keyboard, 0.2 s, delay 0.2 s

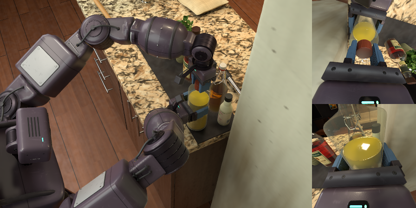R 129 1056 793, 89 0 45, 45 -1 -89, 79. L 128 948 793, 1 100 -1, -46 1 89, 36. Camera 1198, -2 80 60, 100 3 0

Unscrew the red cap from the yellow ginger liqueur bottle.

R> x10 L> q22 x36
